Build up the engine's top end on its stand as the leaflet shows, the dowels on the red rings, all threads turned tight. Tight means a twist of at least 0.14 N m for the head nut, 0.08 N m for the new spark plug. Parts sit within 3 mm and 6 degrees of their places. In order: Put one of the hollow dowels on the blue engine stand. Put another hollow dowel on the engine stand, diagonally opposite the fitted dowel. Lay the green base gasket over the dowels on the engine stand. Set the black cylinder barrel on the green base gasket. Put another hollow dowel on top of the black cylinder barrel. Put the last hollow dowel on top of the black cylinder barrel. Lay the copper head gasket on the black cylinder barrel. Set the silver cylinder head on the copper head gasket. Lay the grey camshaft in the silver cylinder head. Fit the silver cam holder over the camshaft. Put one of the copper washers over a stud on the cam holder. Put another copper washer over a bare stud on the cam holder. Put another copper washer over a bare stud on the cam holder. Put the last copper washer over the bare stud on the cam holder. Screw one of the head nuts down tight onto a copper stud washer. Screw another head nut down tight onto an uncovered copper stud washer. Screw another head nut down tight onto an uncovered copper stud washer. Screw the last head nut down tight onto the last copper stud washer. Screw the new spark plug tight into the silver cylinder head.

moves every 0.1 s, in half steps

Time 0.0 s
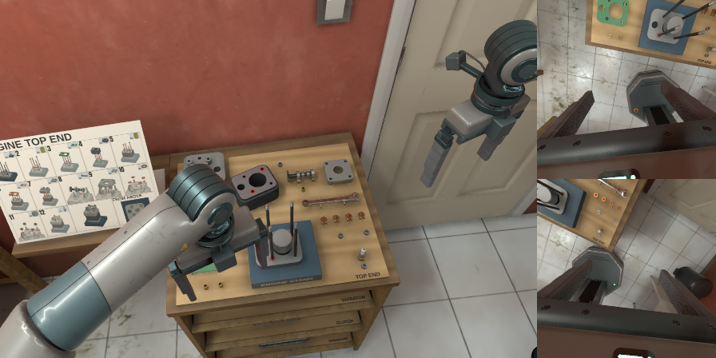C553 R581661372500600500590500543128e664610366 L471677324500600500590500544128e415624262

R501498498 L501498498
B503503495
B510512482
B521524464
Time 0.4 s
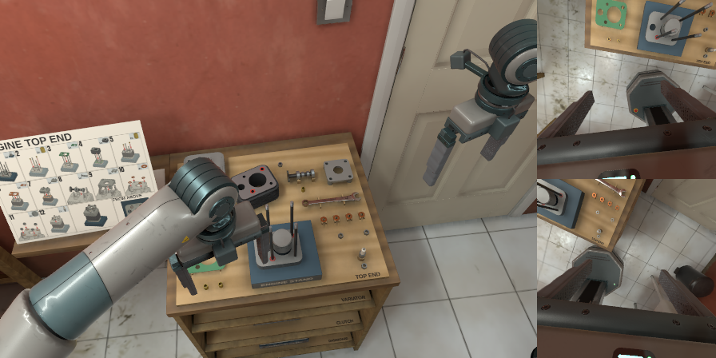C553 R583661372500600500592500540128e664610365 L471676328500600500591500541128e413624266

B531535448
R489500501 B538541438
L493502499 B540544434
B539542436
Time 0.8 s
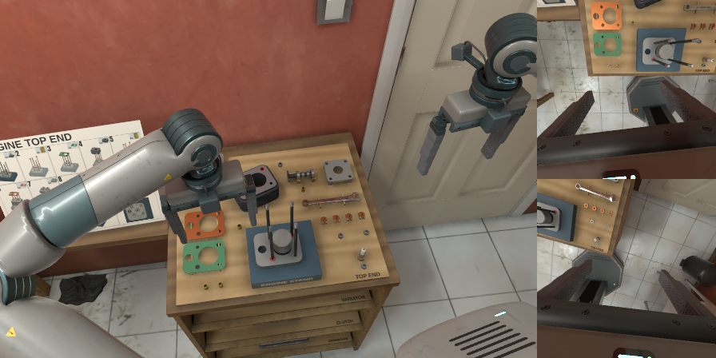C553 R582662377500600499597500523128e663610355 L464677353500600500597500524128e399624299

B534537442
B526529454
B516518471
hold
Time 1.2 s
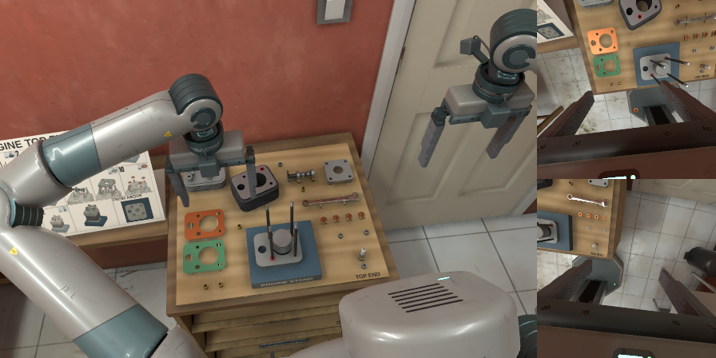C553 R584661379500600500599500512128e661610346 L464677369500600500599500512128e392624327

hold
hold
hold
hold
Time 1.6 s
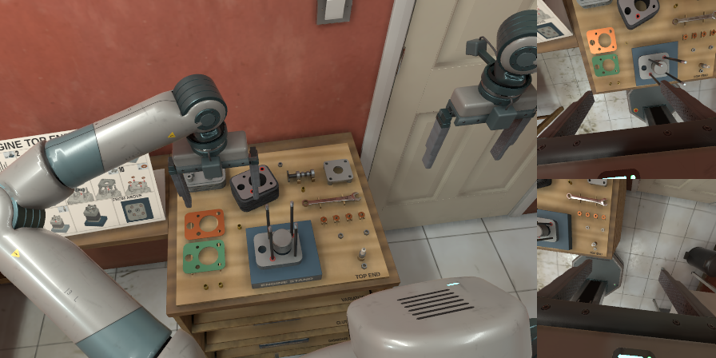C553 R585661378500600500599500512128e662610346 L466677368500600500599500512128e392624327

hold
hold
hold
hold
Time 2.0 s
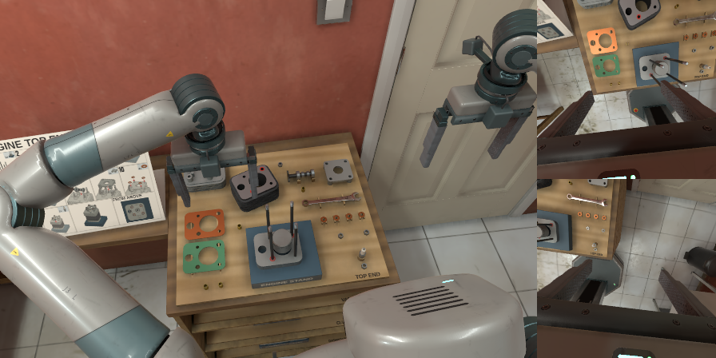C553 R584661379500600500599500512128e661610346 L465677369500600500599500512128e392624327

hold
hold
L501520506497502500460
L501544514493504499460
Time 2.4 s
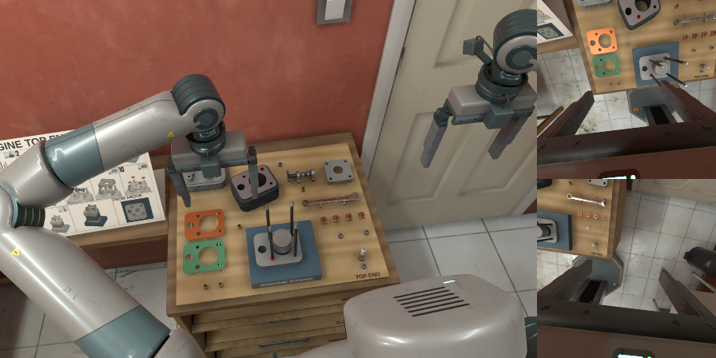C553 R585661378500600500599500512128e661610346 L465678369500600499599500512113e392624328

L503576528488506498460
L502602538486508498460e512556544
L501622545483510499460e517564551
L501632548483510499470
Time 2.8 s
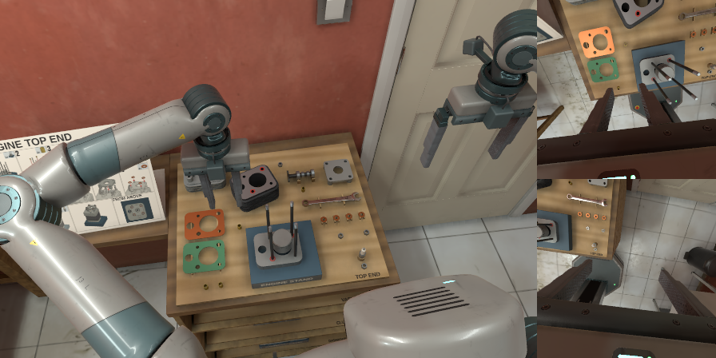C553 R585661379500600500599500512128e661610346 L465691374501600492600500509048e394632333

L503634549483510499500
L503636549483510499500
L503636549482512500500e537578559
L503636549482512500500e544578560
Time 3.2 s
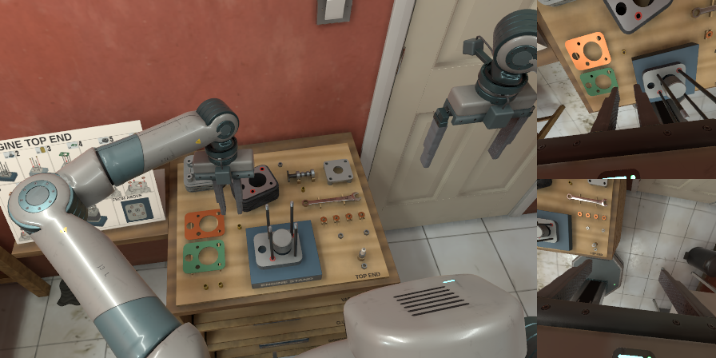C553 R585661378500600500599500512128e661610346 L466714383501598480600500502028e398644342

L502634551482512500500e551572558
L503630549484510500500
L501614543486508501500
L500590534489506501500
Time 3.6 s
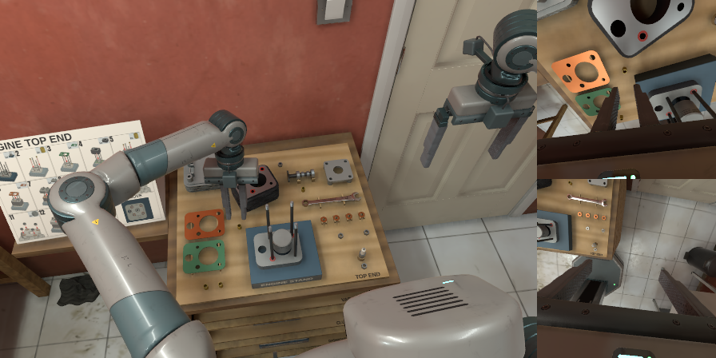C553 R585661379500600500599500512128e661611346 L466734391499596471600500497028e405655351

L499556520
L499530510
hold
hold
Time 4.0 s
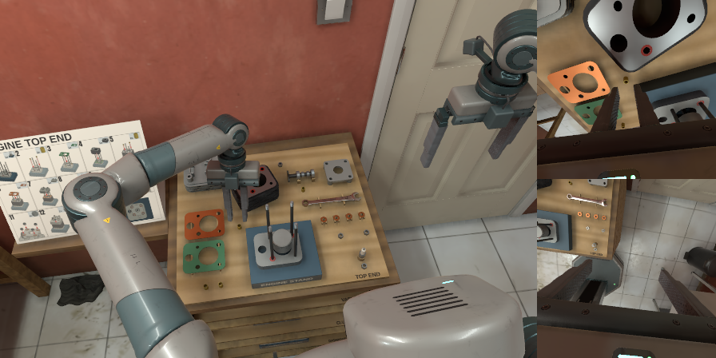C553 R585661378500600500599500512128e661611346 L466740393499595469600500496028e408659354

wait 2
L500498497
L500500497
L500512497
L500526497500502500500
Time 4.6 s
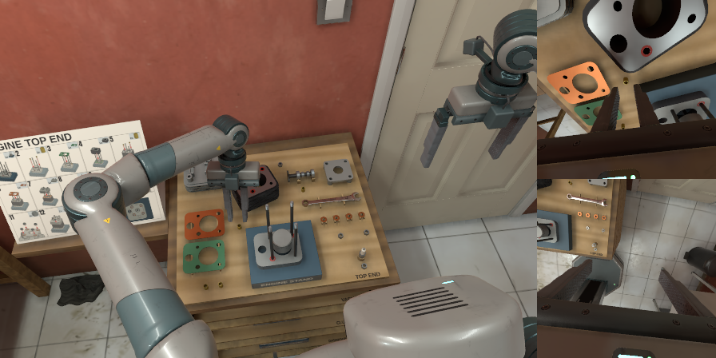C553 R585661378500600500599500512128e661611346 L466740393499595469600500496028e408659354

L500544497
L501552498
L501548498
L498536499
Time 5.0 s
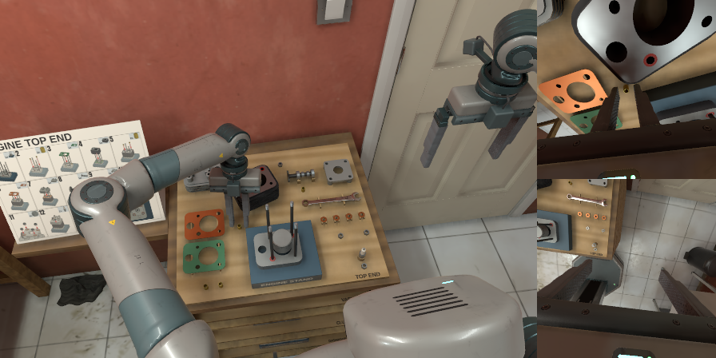C553 R585661379500600500599500512128e661611346 L466748393498595469600500495028e409664354

L498520499
hold
hold
L501500498503500500479
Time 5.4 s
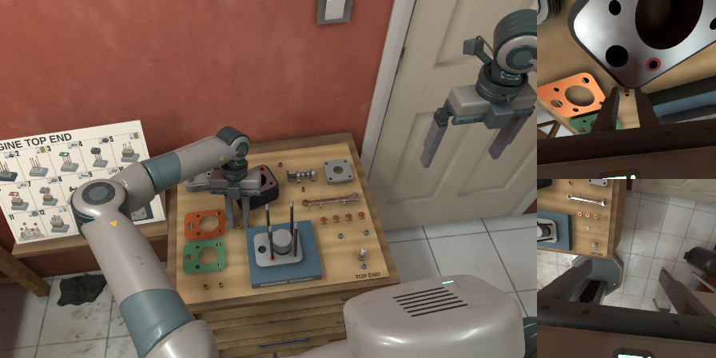C553 R585661378500600500599500512128e661611346 L466750393498595469600500495028e409665354

hold
hold
L498498499500500500500
L498494499
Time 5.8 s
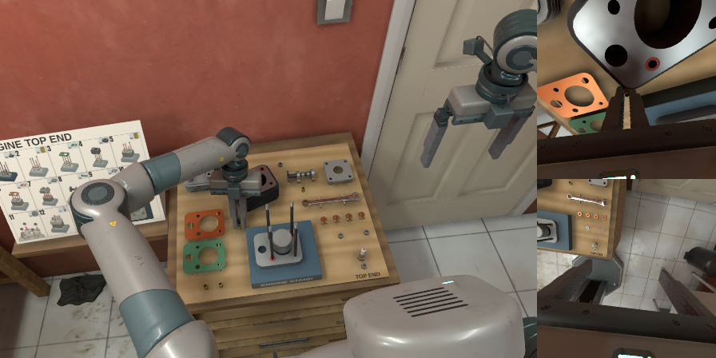C553 R585661378500600500599500512128e661611346 L466750393498595470600500495010e409665354

L498476499500500500496
L500450497
L504414495500502500504e502454501
L511386493500504500500e503434500
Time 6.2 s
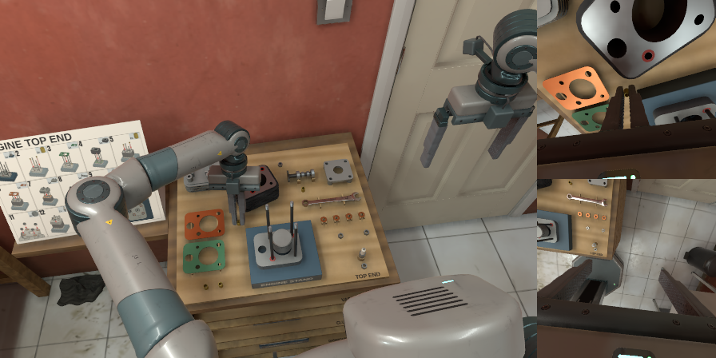C553 R585661379500600500599500512128e661611346 L466742392498595470600500494010e408662354

L523368488500510500500
L541364482500516500500
L559368473497526500500
L574376468497532500500
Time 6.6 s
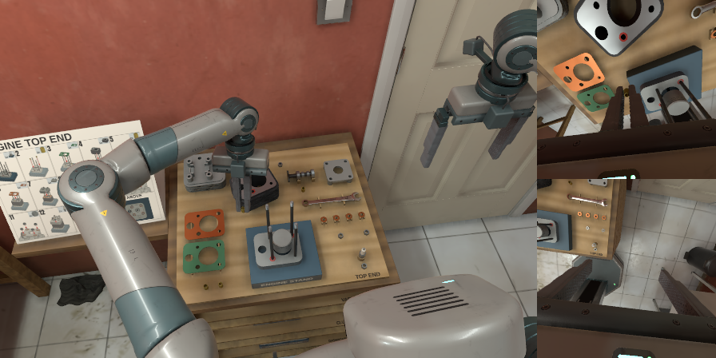C553 R585661378500600500599500512128e661611346 L473722390496595470599500485010e410651354

L586386462497536500500
L591390459500538500500e568438531
L594392459500538500500e575432529
L594394459500540500500e580426525
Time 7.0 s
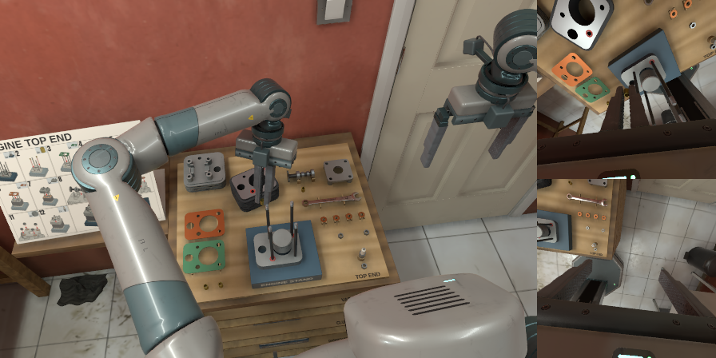C553 R585661379500600500599500512128e661610346 L487705385489595472594500466010e420641359

L594396459498540499500e588410519
L592404462498538499500e588414513
L574444468500530500500
L552486475500522500500
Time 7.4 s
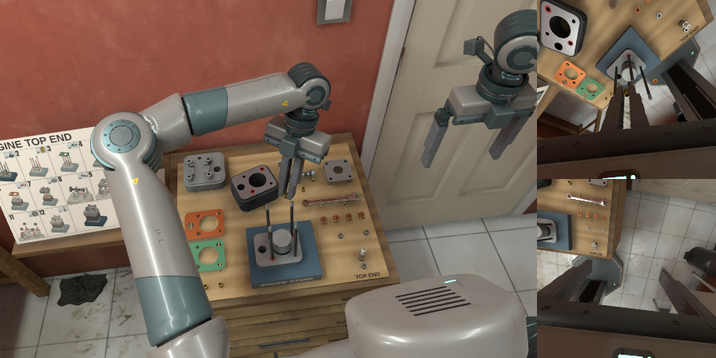C553 R585662378500600500599500512128e661610346 L499693380485595474587500450010e433628361

L528510485
hold
hold
hold
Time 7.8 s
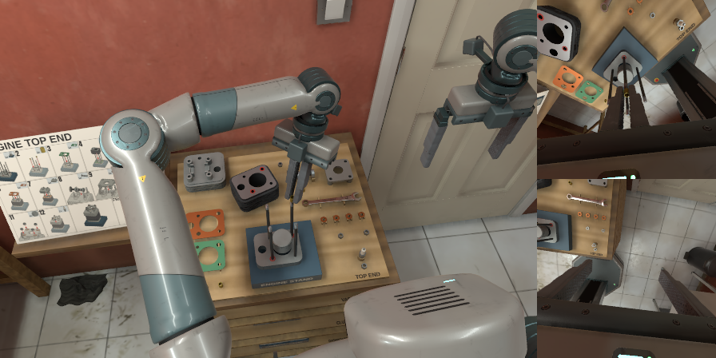C553 R585661379500600500599500512128e661610346 L503694379483595474584500445010e436628363

hold
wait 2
L497498497
L495498496
hold
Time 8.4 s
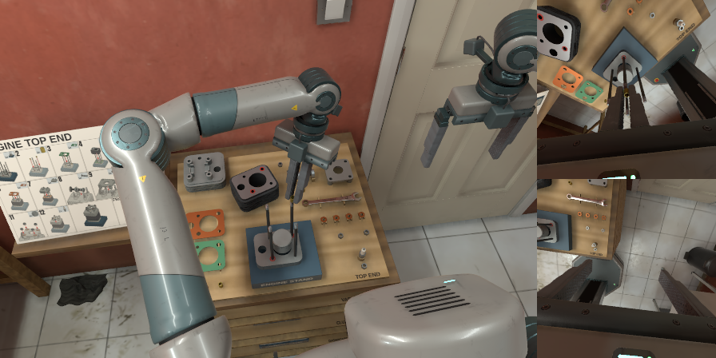C553 R585661379500600500599500512128e661611346 L503694378483595474584500445010e436628363

hold
hold
L496500499
L496504499
L496508499
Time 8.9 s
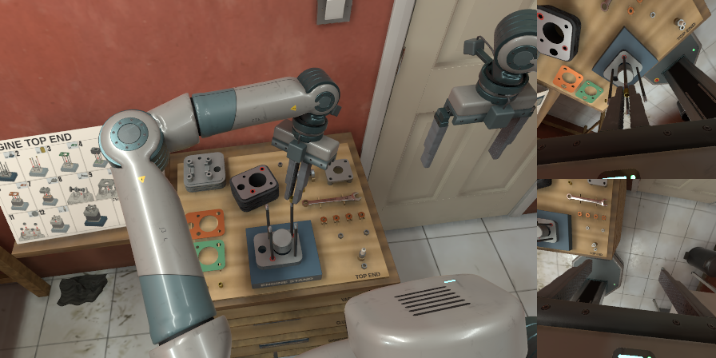C553 R585661379500600500599500512128e661611346 L502694378483595474584500445010e435628362

L497516497
L497530497
L497548497
L497570497e500540513
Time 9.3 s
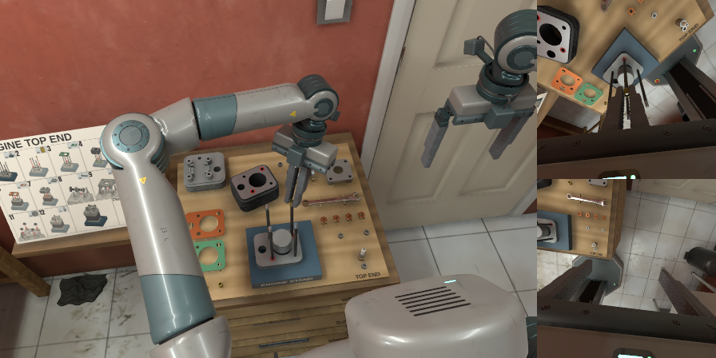C553 R585661378500600500599500512128e661611346 L502699378483595474584500445010e435631363

L497588497e498548514
L497600497e500556516
L497606497e502564517
L497608497e503564515
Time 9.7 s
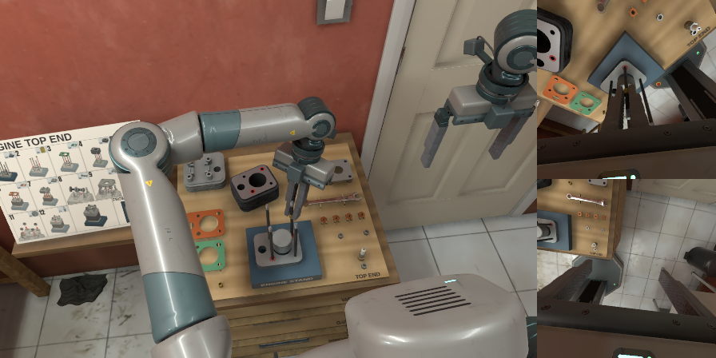C553 R585661378500600500599500512128e661610346 L502714378483595474584500445010e435638365

L497608497
L497604497
L497596497
L497576497
